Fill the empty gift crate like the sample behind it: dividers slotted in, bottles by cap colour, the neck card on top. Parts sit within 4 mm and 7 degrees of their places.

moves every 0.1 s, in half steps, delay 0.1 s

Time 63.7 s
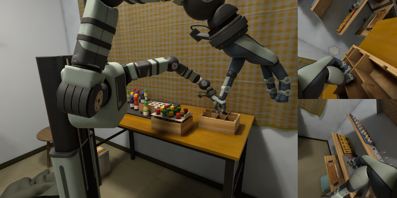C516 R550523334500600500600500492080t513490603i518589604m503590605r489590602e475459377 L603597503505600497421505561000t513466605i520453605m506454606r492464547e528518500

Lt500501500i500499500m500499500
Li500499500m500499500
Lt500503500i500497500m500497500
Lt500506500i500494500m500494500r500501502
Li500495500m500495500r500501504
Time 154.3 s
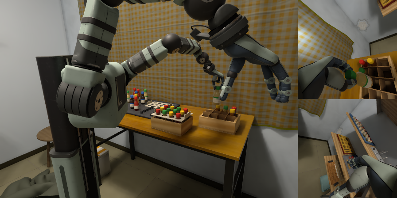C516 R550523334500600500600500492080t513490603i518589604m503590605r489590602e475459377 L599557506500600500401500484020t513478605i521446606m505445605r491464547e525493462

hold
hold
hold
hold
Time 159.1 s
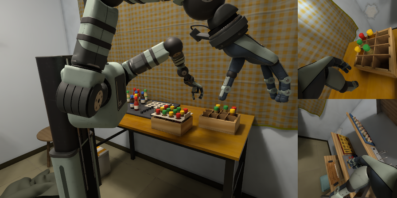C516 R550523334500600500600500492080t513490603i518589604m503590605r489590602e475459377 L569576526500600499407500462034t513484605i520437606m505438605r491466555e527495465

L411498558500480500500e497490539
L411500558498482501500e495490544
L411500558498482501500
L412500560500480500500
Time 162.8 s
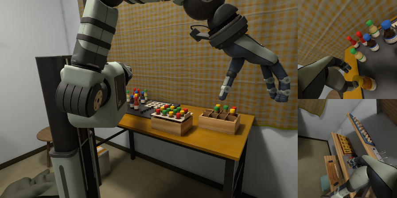C516 R550523334500600500600500492080t513490603i518589604m503590605r489590602e476459376 L427582624500600500490500400034t513484605i520437606m505438605r491466555e456530545

hold
hold
L495508491
L491520484
L491524489
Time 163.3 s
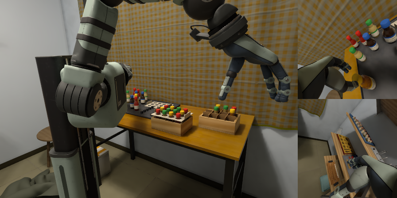C516 R550523334500600500600500492080t513490603i518589604m503590605r489590602e476459376 L426585623500600500490500400034t513484605i520437606m505438605r491466555e457530545

L495524496t500497500i500504500m500502500
L498524497t500494500i500507500m500505500
L501518497t500494500i500508500m500505500
L499508498t500494500i500508500m500505500e494500501
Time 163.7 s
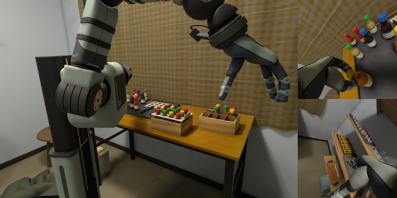C516 R550523334500600500600500492080t513490603i518589604m503590605r489590602e476459376 L426590622500600500490500400025t513480605i520443606m505442605r491466555e456531545

Lt500499500i500503499m500505500e493496500
Lm500505500
Lt500499499m500506500
Lt500493498i500505499m500501499
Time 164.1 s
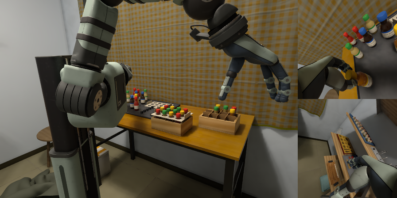C516 R550523334500600500600500492080t513490603i518589604m503590605r489590602e476459376 L425590622500600500490500400023t512481605i520445606m505446606r491466555e456530545

Lt501488497i500507498m500502498r500500499
Lt501483496i499509498m500504497r500500497
Lm500506498
L498496497
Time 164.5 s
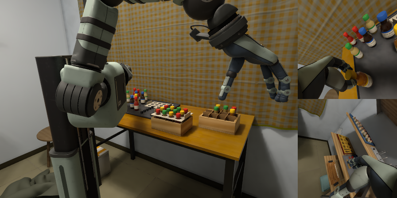C516 R550523334500600500600500492080t513490603i518589604m503590605r489590602e476459376 L426590622500600500490500400020t512478604i521446606m505446605r492466553e456530545

L498492497r500500498
L501476497t503486496r500500498
L503462489
L512460461500502500500r500500498
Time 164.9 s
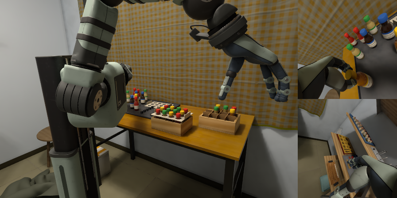C516 R550523334500600500600500492080t513490603i518589604m503590605r489590602e476459376 L426586622500600500490500400020t512478605i521445606m505446605r492466551e458529545

L524464433e572466500
L534470414498504501500e581466493
L538476402498504501500r500499498e580464486
L542478400499504498500e572456481
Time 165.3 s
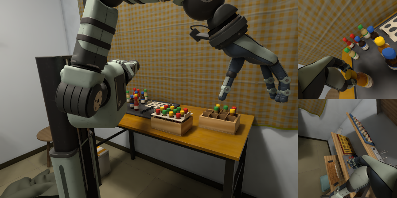C516 R550523334500600500600500492080t513490603i518589604m503590605r489590602e476459376 L432579604499600500488500401020t513478604i521445606m505446605r492466549e475521543

L544476403499506498500e562444476
L550470411497510499500e556434470
L559464418497514499500r500499499e550426462
L567460427498518501500e545416453
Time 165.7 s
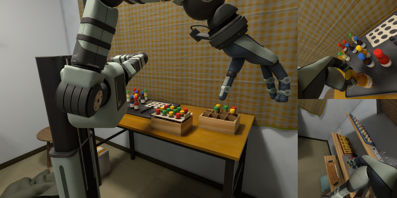C516 R550523334500600500600500492080t513490603i518589604m503590605r489590602e476459376 L444573585500600500481500402020t513478604i521445606m505446605r491465547e487507536

L572458433498522501500e539412443
L575454438498522501500e533410433
L577454442497522499500e528412424
L578454443497522499500e522414414
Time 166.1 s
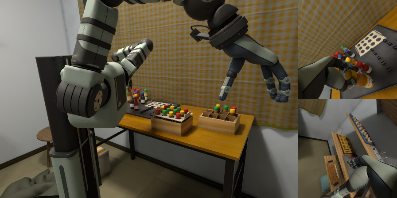C516 R550523334500600500600500492080t513490603i518589604m503590605r489590602e476459376 L461564571500600500465500406020t513478604i521445606m505446605r491464547e495487522

L578456443500522500500e515422406
L579460445500524500500e520440406
L583466448500524500500e533468417
L587474450500522500500
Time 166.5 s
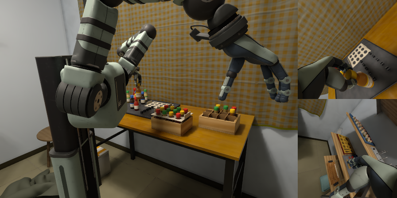C516 R550523334500600500600500492080t513490603i518589604m503590605r489590602e476459376 L477556561500600500451500413020t513478604i521445606m505446605r491464547e498475506

L590480453498522501500
L592488456497522499500
L593492458499522498500
L593494458502522499500e541520435
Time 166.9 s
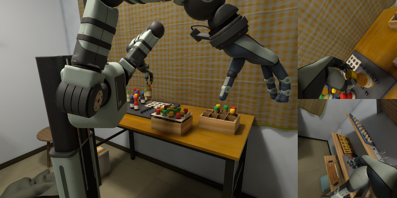C516 R550523334500600500600500492080t513490603i518589604m503590605r489590602e476459377 L501553550499600499435499424020t513478604i521445606m505446605r491464547e510475486

L595496457500522500500e531516434
L596496459499524498500e514506436
L594496460499522498500e511510443
L594496460500522500500e517518446
